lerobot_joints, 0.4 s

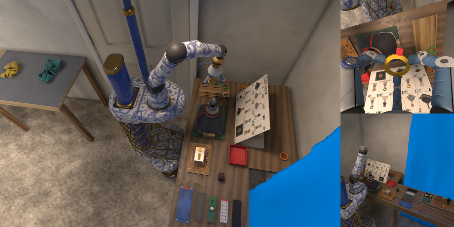R joints 29 25 64 116 -23 60 0, 387 156 291, -9 -2 -100, 67 74 -7, 48, tips 0 -33 136, 28 15 134, -27 16 134. Torso joints 589. Base. Camera 390 -774 1366, -17 51 -84, 98 20 -8
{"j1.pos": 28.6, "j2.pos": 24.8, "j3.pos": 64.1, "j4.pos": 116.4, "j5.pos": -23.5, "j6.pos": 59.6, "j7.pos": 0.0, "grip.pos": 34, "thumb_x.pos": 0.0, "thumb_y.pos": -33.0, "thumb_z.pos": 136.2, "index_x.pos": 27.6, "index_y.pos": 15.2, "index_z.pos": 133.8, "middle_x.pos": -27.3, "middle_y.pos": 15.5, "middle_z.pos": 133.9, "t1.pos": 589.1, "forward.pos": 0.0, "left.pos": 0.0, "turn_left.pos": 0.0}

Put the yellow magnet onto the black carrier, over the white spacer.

{"j1.pos": 47.4, "j2.pos": 24.8, "j3.pos": 70.5, "j4.pos": 114.6, "j5.pos": -24.2, "j6.pos": 66.8, "j7.pos": -29.7, "grip.pos": 23, "thumb_x.pos": 0.0, "thumb_y.pos": -27.5, "thumb_z.pos": 133.8, "index_x.pos": 21.6, "index_y.pos": 12.2, "index_z.pos": 132.8, "middle_x.pos": -21.3, "middle_y.pos": 11.6, "middle_z.pos": 131.4, "t1.pos": 589.1, "forward.pos": 0.1, "left.pos": 0.0, "turn_left.pos": 0.0}
